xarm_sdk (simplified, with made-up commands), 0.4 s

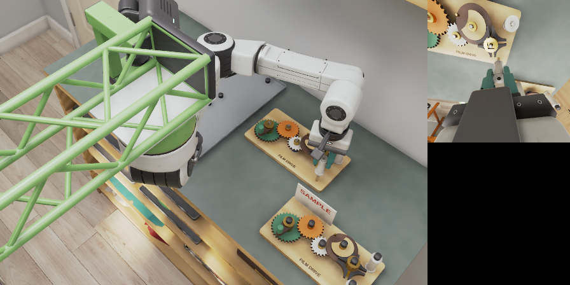R 722 -146 932, 0 0 -100, 39 -92 0, 23. Base. Camera 50 -431 1916, 42 43 -80, 70 -71 -2
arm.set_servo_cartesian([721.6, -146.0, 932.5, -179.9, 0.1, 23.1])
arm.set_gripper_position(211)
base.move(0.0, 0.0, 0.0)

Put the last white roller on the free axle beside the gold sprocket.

arm.set_servo_cartesian([721.9, -145.9, 921.2, -179.9, 0.1, 23.1])
arm.set_gripper_position(0)
base.move(0.1, 0.0, 0.0)
